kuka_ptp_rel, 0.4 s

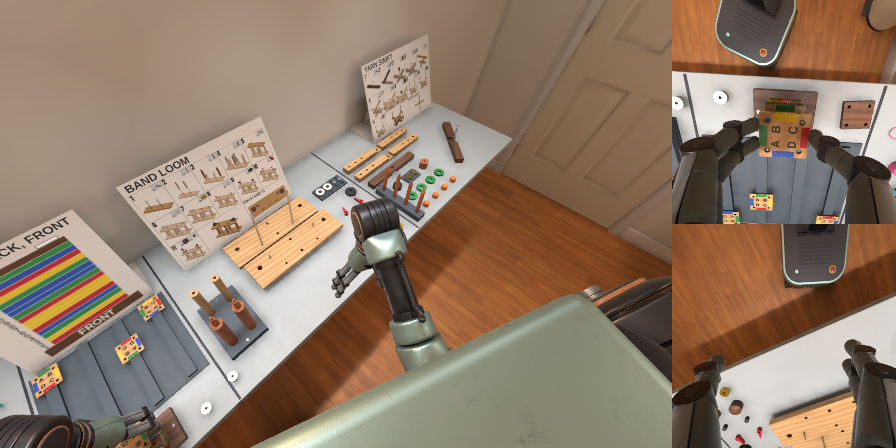R joints -1 -6 116 -6 -115 -93, 393 -216 135, 0 0 -100, 0 100 0, 126, tips 0 -75 146, 12 74 147, -12 74 147. L joints -31 39 129 32 -90 -44, 268 330 97, 2 0 -100, -38 92 -1, 51, tips 0 34 145, 12 -33 147, -12 -33 147. Torso joints 887. Base. Camera 120 -27 787, 56 -23 -80, -38 -92 0

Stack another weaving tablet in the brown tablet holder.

R: PTP_REL {A1 -0.03, A2 -0.01, A3 0.05, A4 -0.01, A5 -0.01, A6 -0.01}
L: PTP_REL {A1 0.15, A2 -1.62, A3 -1.14, A4 -1.21, A5 0.33, A6 -1.44}
L: GRIP(35.7)
